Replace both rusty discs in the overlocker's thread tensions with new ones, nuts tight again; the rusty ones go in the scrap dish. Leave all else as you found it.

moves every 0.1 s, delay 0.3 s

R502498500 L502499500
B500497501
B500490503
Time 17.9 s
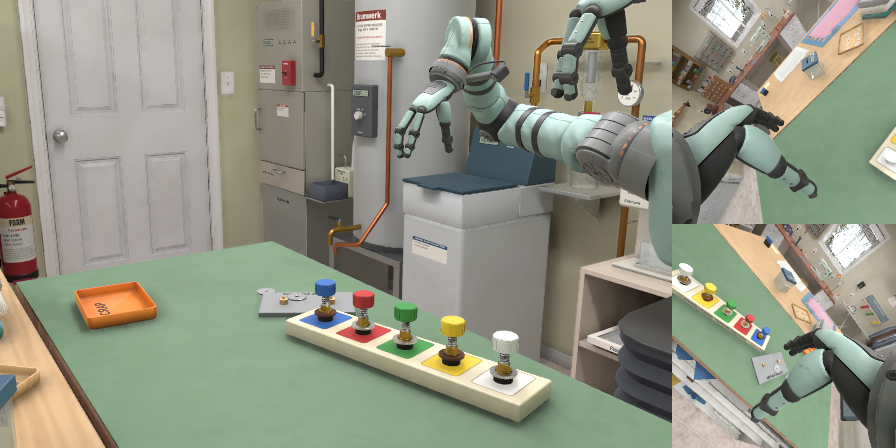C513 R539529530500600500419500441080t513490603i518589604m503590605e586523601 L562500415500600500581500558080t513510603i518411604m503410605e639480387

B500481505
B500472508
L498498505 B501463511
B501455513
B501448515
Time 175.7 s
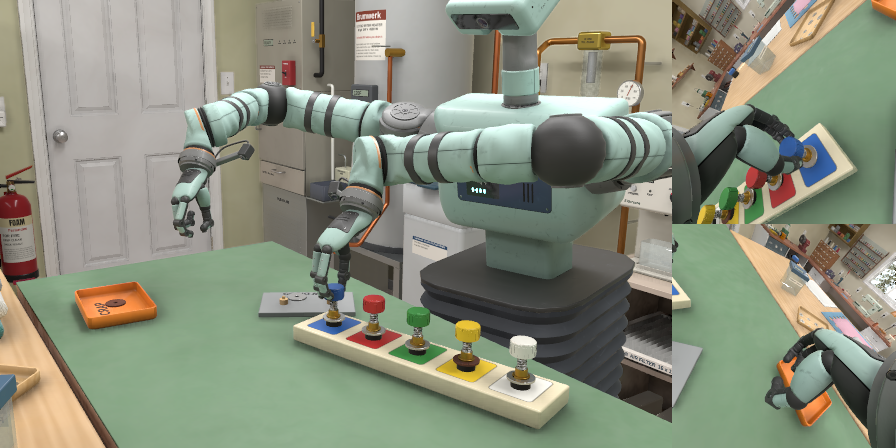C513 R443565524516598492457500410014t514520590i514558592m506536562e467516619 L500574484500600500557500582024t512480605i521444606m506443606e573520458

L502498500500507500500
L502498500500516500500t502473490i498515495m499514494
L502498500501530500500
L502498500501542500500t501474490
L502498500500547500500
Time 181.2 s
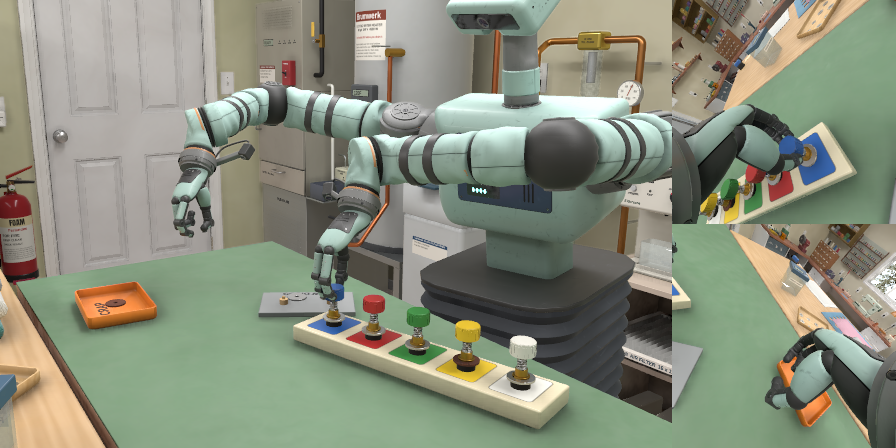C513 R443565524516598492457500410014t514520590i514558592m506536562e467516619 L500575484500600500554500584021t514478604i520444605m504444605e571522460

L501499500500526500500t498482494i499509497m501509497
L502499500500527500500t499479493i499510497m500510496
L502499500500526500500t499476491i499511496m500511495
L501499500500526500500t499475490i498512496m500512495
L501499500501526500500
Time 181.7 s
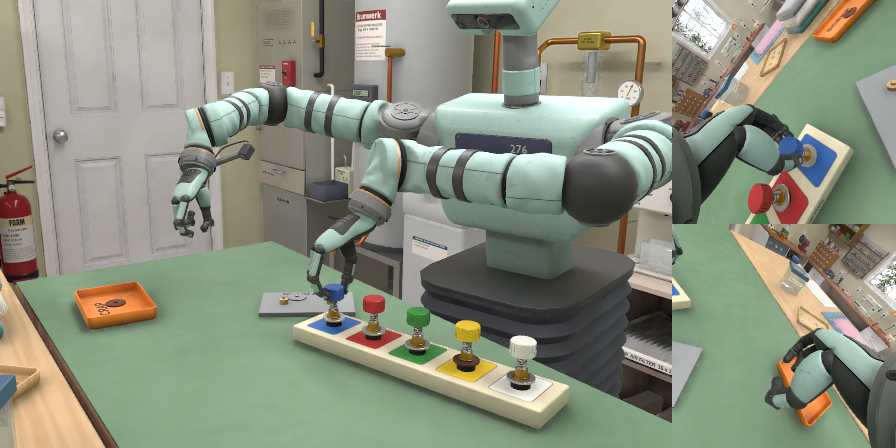C513 R443565524516598492457500410014t514520590i514558592m506536562e467516619 L500575484500600500588500548021t514478604i520444605m505444605e581531452

L502499500501526500500
L502498500500527500500
L501498500500527500500
L501498500500527500500t497476491
L501499500500527500500
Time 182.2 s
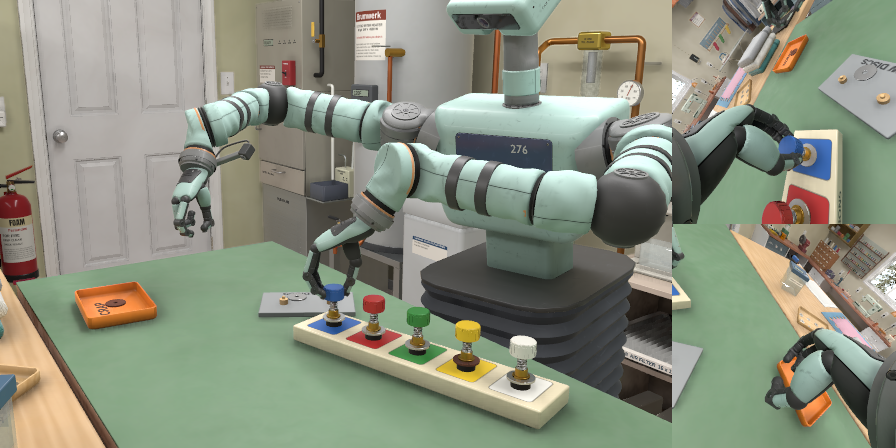C513 R443565524516598492457500410014t514520590i514558592m506536562e467516619 L500575484500600500600500501020t515477604i520444605m505444605e588536448

L502499501500527500500
L502498501500525501500
L502498501500515501500t495476491
L502498501500506500500
Lt493476490m500510496
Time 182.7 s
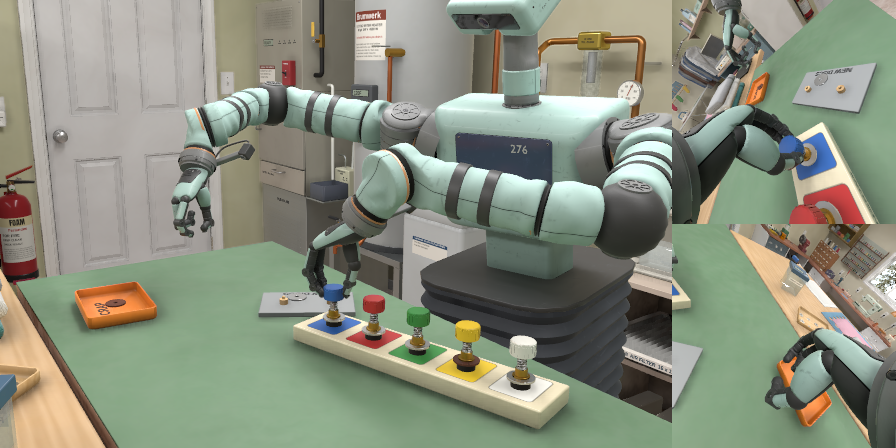C513 R443565524516598492457500410014t514520590i514558592m506536562e467516619 L500575484501600500590500457020t516477604i520444605m505445605e588540448

hold
Lt496482494i499509497m500508497
L502498501500500500500t498494498i500503499m500503499
L502498501500499500500t500501500i500499500m500499500
Lt500501500i500499500
L502499501500499500500t499502500i500498500m500498500
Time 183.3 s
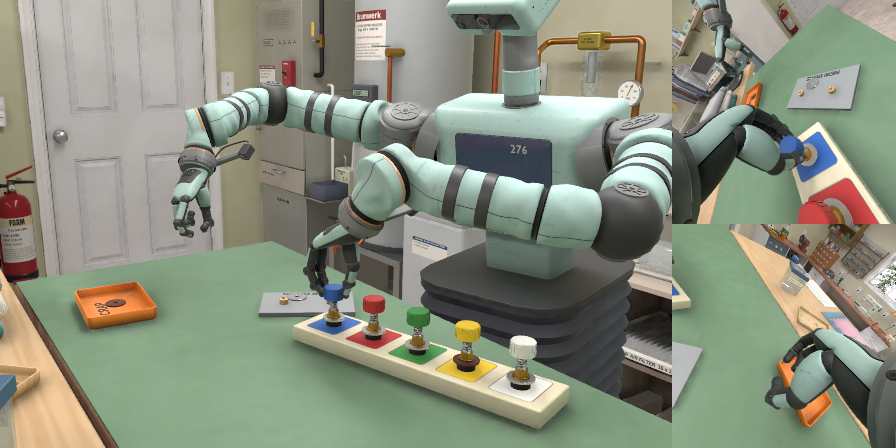C513 R443565524516598492457500410014t514520590i514558592m506536562e467515619 L500575484500600500584500445020t517477604i520444605m505445605e588541449

L502499500t499502500i500498500m500498500
Lt499506500i500494500m500494500
Lt498507500i500493500m500490500
Lt497506500m500493500
Lt497503500
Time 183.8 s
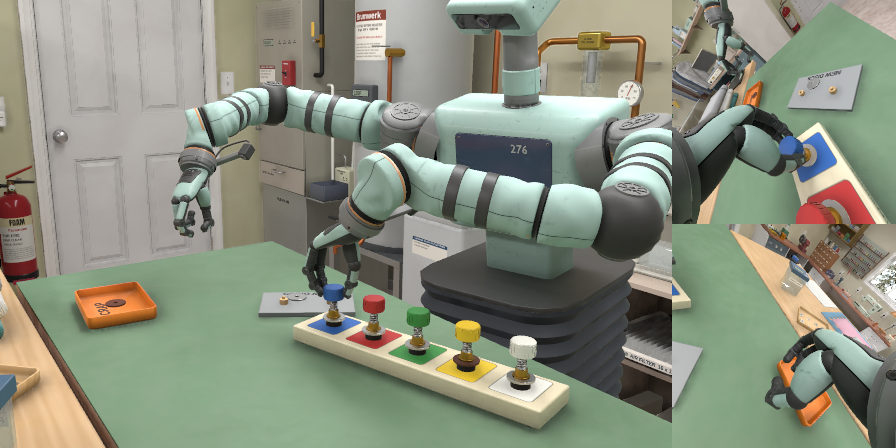C513 R443565524516598492457500410014t514520590i514558592m506536562e467515619 L500575484500600501585500447025t517480604i520442605m505443605e588541449

L501496500499501500500
L501491500500504500500
L502486500500508501500t499500500
L503478499500512501500
L506475496500515500500
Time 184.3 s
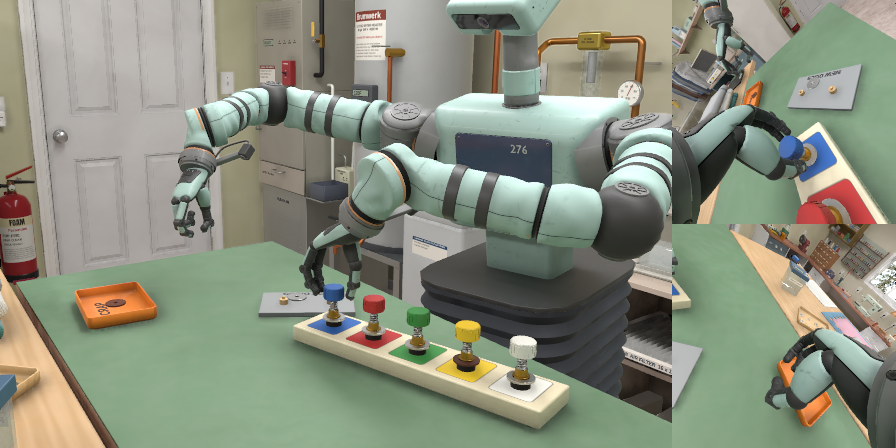C513 R443565524516598492457500410014t514520590i514558592m506536562e467516619 L500575484501600500584500446039t514487604i520435605m505434605e588540449

L516483488500514500500
L526491479500513500500
L534496471500514500500
L540498467500515499500
L542499465500515499500
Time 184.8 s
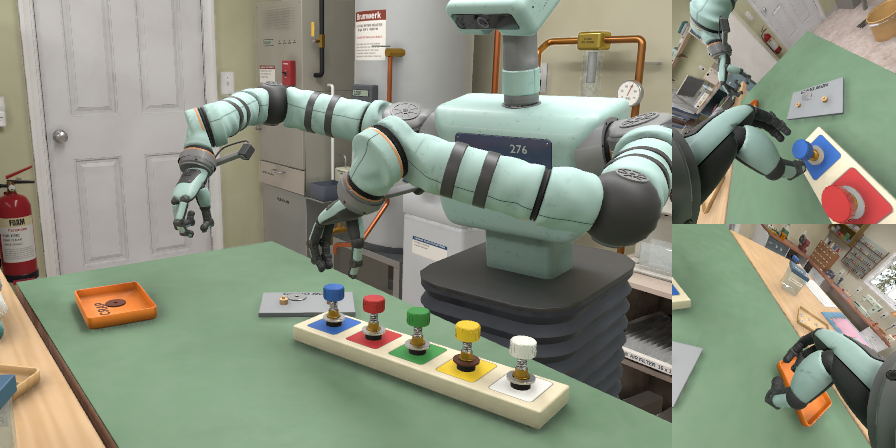C513 R443565524516598492457500410014t514520590i514558592m506536562e467516619 L502566483500600500572500431040t513487604i520435605m505434605e588536448

L542499464500516500500
L542499464500516499500
L541499466500515499500
L537500470500513499500
L530499475500511499500
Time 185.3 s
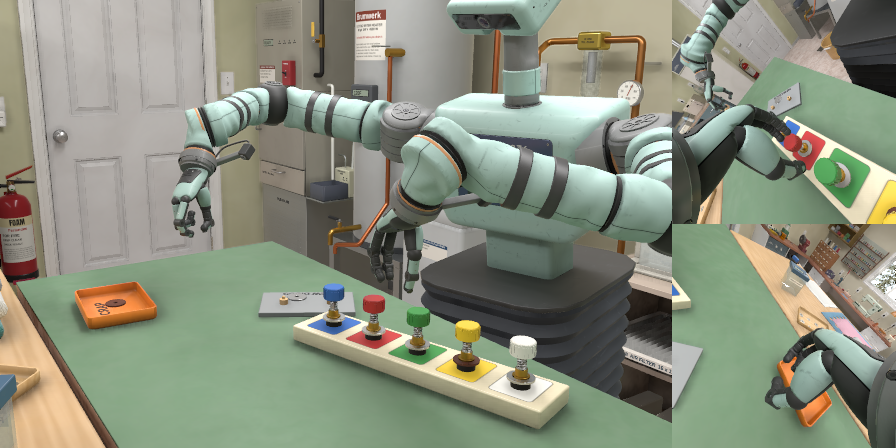C513 R443565524516598492457500410014t514520590i514558592m506536562e467516619 L523565464499600500548501412040t513487604i520435605m505434605e603537442

L521499483499507499500
L512500490499504499500
L506500496
L504499499
hold
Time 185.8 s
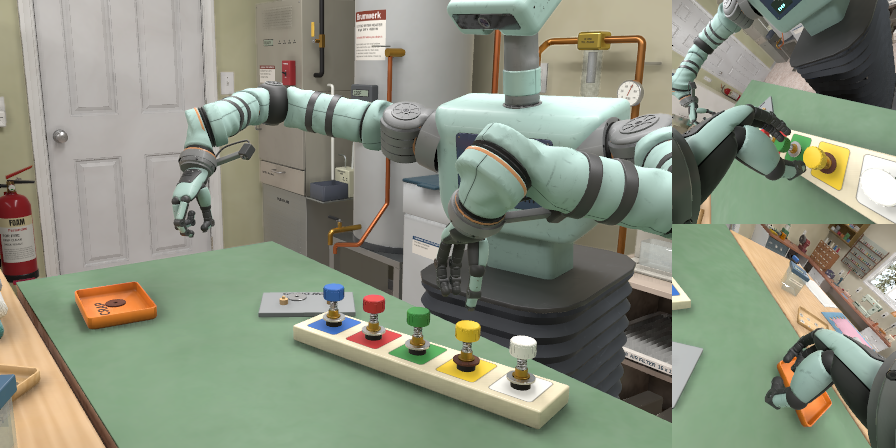C513 R443565524516598492457500410014t514520590i514558592m506536562e467516619 L540565449499600500527500404040t513487604i520435605m505434605e614535439

hold
hold
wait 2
L501504500500501500500
L501510500
L501514500
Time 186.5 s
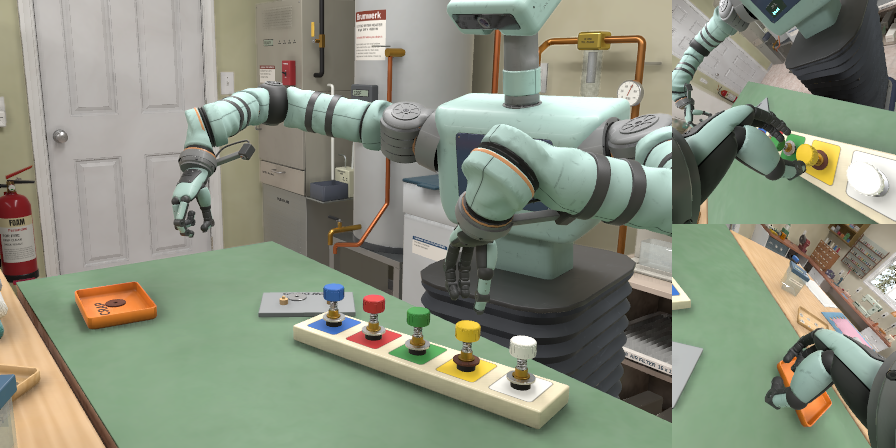C513 R443565524516598492457500410014t514520590i514558592m506536562e467516619 L542565448500600500525500403040t513487604i520435605m505434605e614535439

L502516500t500497500i500502500m500502500
L502514501t500495500i500504500m500505500
L501509501i500504500
L501505501t500496500i500504500m500505500
Lt500496500i500504500m500505500
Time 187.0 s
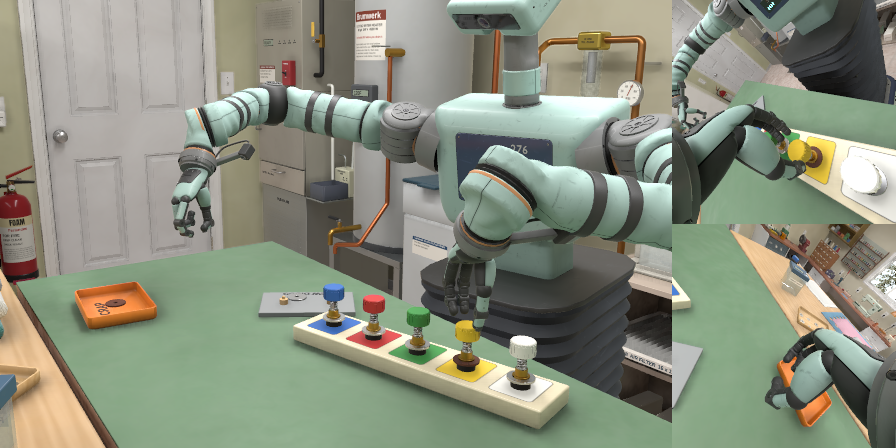C513 R443565524516598492457500410014t514520590i514558592m506536562e467516619 L542571448501600500525500403039t513487604i520435605m505435605e615539440

L501499500i500504500
Lt500497500i500504500m500505500
Lt500496500i500504500m500505500
Lt499500500i500499500m501500500
L501499500500499500500t500493498i500502499m500503498
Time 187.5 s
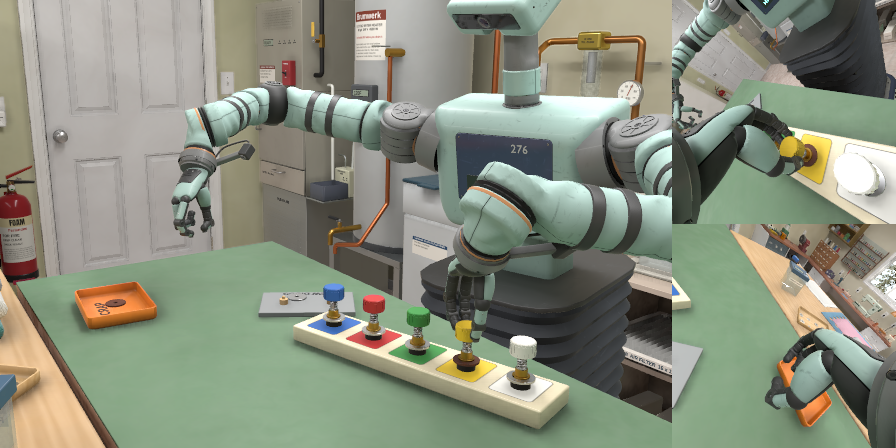C513 R443565524516598492457500410014t514520590i514558592m506536562e467516619 L542574448500600500525500403026t513481604i520441605m505442605e615541440

L501499500500493501500t501486496i499505498m500506497
L502499500500484501500t501482495i499508498m499509497
L502498501500469500500
L501498501500456500500t501483495i499508498m500509497
L501498500500451500500
L501498500500450500500
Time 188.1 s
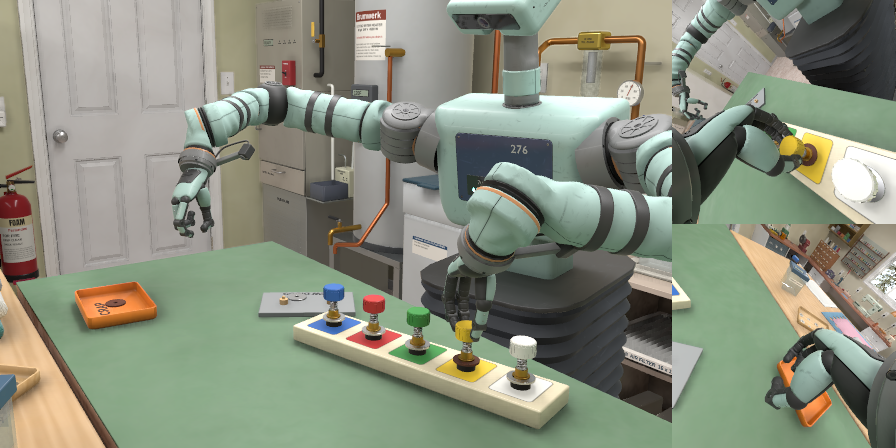C513 R443565524516598492457500410014t514520590i514558592m506536562e467516619 L542575448500600500536500407022t513478604i520443605m505443605e618541440

L501498500500449501500t502483495
L501498501500450501500
L501498501500450500500
L501498501500450500500e494493499
L501498501500450500500
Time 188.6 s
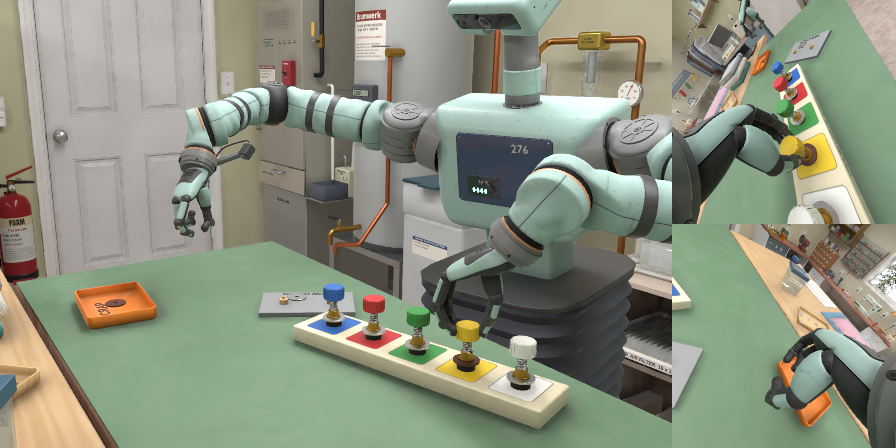C513 R443565524516598492457500410014t514520590i514558592m506536562e467516619 L542574448501600500596499471022t513478604i520444605m506444605e636538440

L501498501500449500500
L501498501499449500500
L500498501499449499500
L500498500500449499500
L501498500499452499500
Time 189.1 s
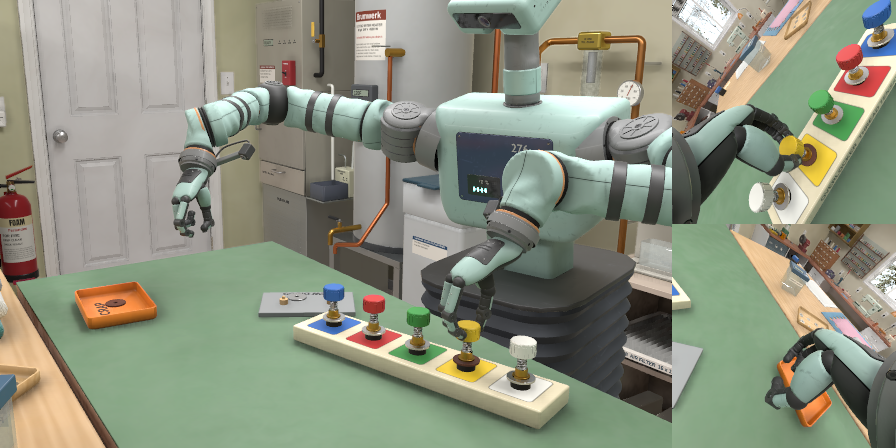C513 R443565524516598492457500410014t514520590i514558592m506536562e467515619 L542574448500600501579499561021t513478604i520444605m506444605e632533439

L501498500498462499500
L500498501499473498500e468463509
L500499503501479498500e466432520
L501499502501480499500e462416535
L502499501500475499500t504485495m499511496e454421551
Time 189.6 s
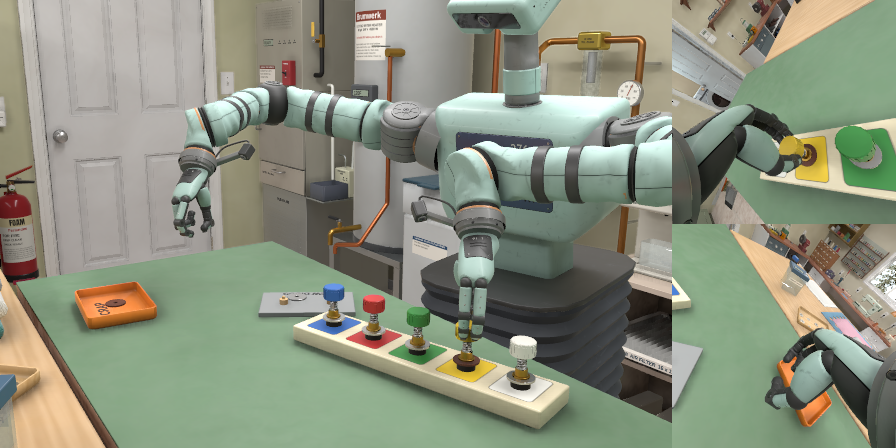C513 R443565524516598492457500410014t514520590i514558592m506536562e467515619 L542574448499600500503500600021t513478604i520444604m506444605e611522440

L502499500500464498500e443435568
L501497499499458499500e444459568
L500496498499465500500t499485496i499510498e460484548
L500497498500477500500e476497527
L501497499500489500500
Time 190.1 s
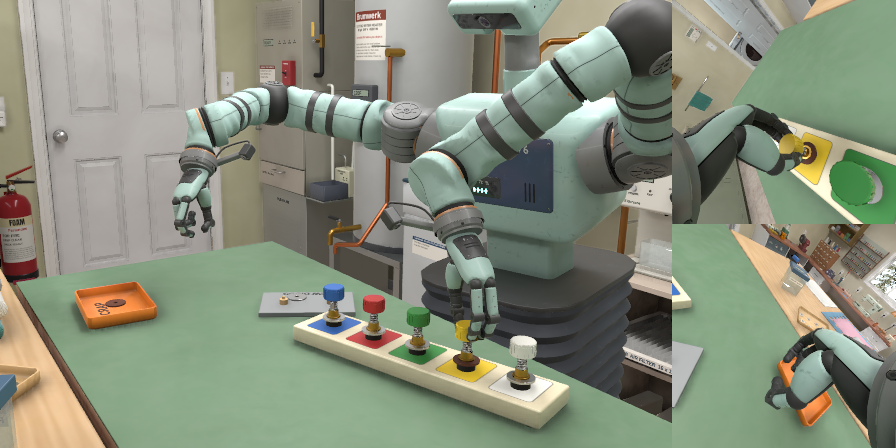C513 R443565524516598492457500410014t514520590i514558592m506536562e467516619 L542575449500600501455499589021t516476604i520442605m505443604e588484461

hold
Li499507498m500509497
Lt502482494m500508497
Lt501487497i499504499m500506498
Lt500497499i500502499m500502499
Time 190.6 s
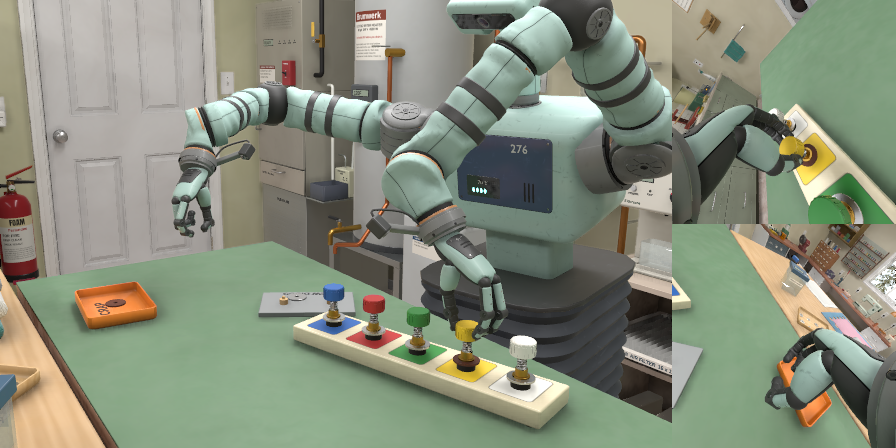C513 R443565524516598492457500410014t514520590i514558592m506536562e467516619 L542574448500600500425500567021t513478604i520444605m505444605e577479475

Lt500501500i500500499m500500499
L501498500500501500500t500502500i500499500m500499500
L501498500500504500500t500502500i500499500m500499500
L501498500500510500500t500502500i500498500m500498500
L502499500500519500500t500503500i500497500m500497500
L502499500500532501500
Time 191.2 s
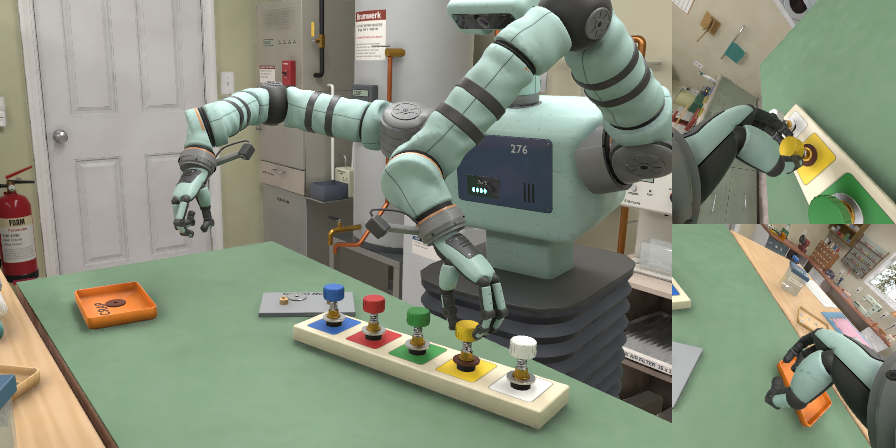C513 R443565524516598492457500410014t514520590i514558592m506536562e467515619 L542574448500600500427500568025t513480604i520442605m505442605e577479475

L502499500500544501500t500502500m500498500
L502499501500549500500e538502467
L502499501500550500500i500499501m500499500e552521447
L501499499501550501500e561533444
L501499498500549501500e559534456
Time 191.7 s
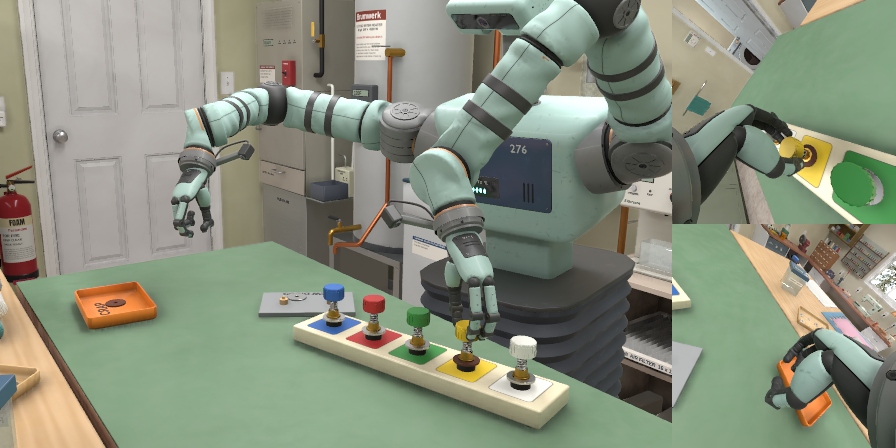C513 R443565524516598492457500410014t514520590i514558592m506536562e467515619 L542574448500600500475500597031t513483604i520439605m505439605e585475472

L502499498500549501500
L502498500500550501500
L502498500500550501500e540516490
L502499500501548500500
L502500499501542500500
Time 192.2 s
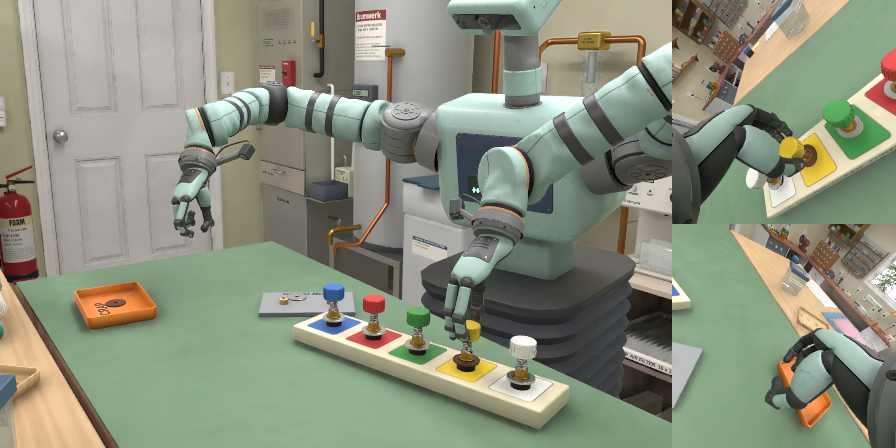C513 R443565524516598492457500410014t514520590i514558592m506536562e467516619 L542574448501600500564499577032t513483604i521438606m505438605e615489449

L501499498501536501500e507503499
L500499498500534501500e509520492
L500499499500538500500e512543484
L501499500500542500500
L502499501501546501500
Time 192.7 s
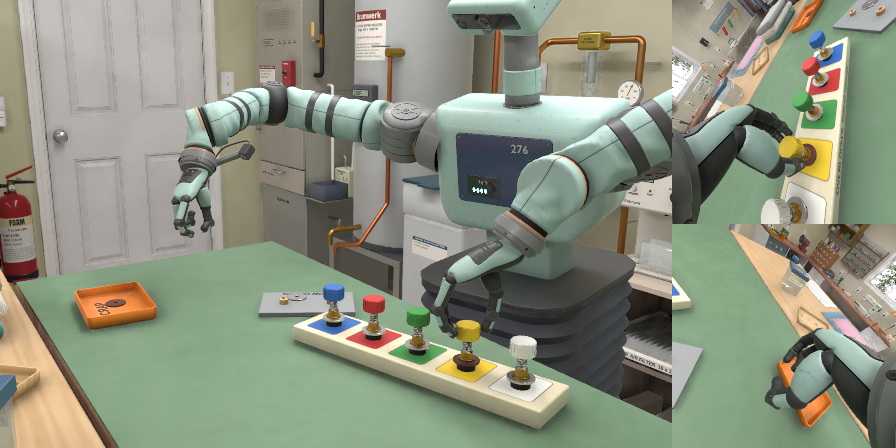C513 R443565524516598492457500410014t514520590i514558592m506536562e467516619 L542574448501600500600499506032t513483604i521438606m505438605e628493446

L501499502501549501500
L500498502501550501500
L500498502500550501500t500499500i499503500m500501500e465531495
L501498501500540500500t500495500i499506500m500505500e468530497
L501499500500527500500i500506500
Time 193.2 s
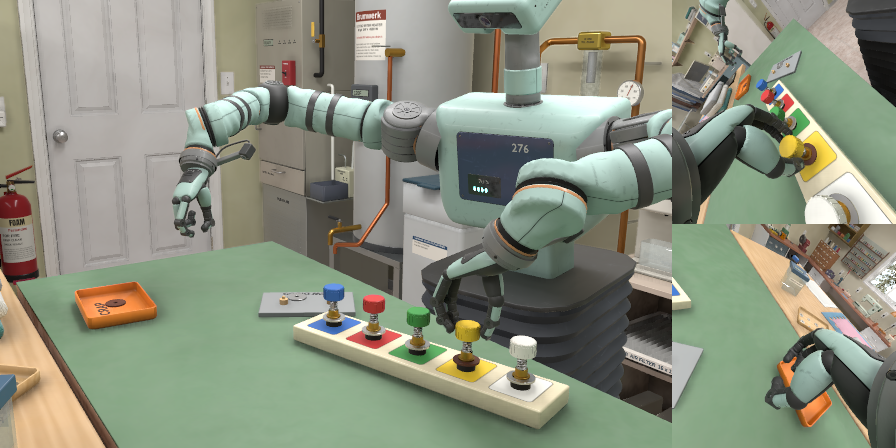C513 R443565524516598492457500410014t514520590i514558592m506536562e467515619 L542574448500600500571500430032t513483604i521438606m505438605e628512440

L502499501499514500500i500506500m500505500
Lt499501500i500501499m500505500
Lt500499500i500503499m500501500
Lt501491498i499506498m500503498
Lt502483496i499509498m500505497
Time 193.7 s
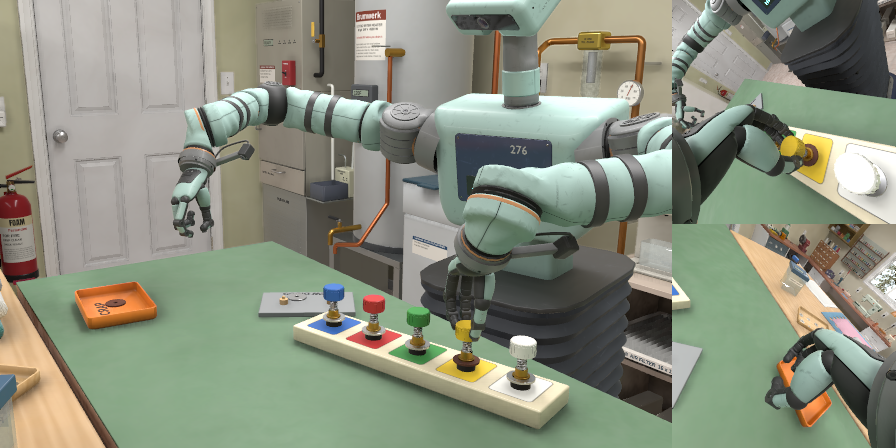C513 R443565524516598492457500410014t514520590i514558592m506536562e467516619 L542574448499600500525500403024t513480604i520443606m505443605e616522439

L501499500500494500500t502480494i499511497m500508497
L501498500500486500500
L502498500500472500500i498512497
L502498500500458500500i498511497
L502498501500451500500t503483495
L502498500500450500500
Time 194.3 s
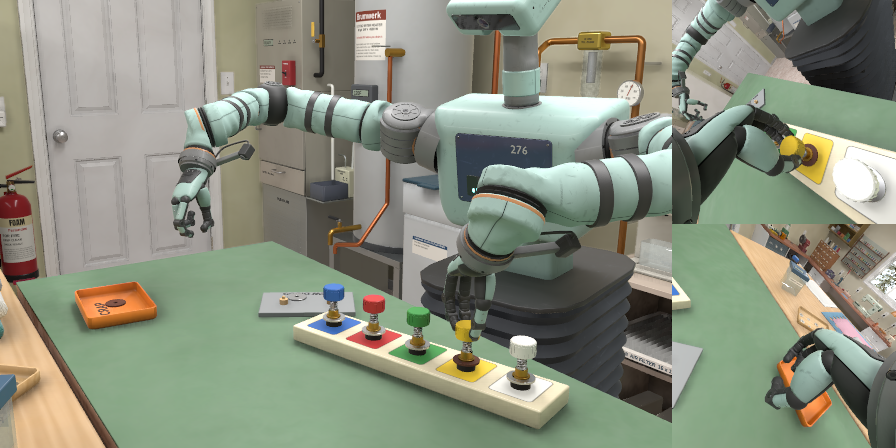C513 R443565524516598492457500410014t514520590i514558592m506536562e467516619 L542574448500600500535500406021t512478604i521444605m505444605e618522439

L501498500500451500500
L501498501499451500500
L502499501499452500500
L502499501500454500500
L501498501500453500500t504482495e486488501
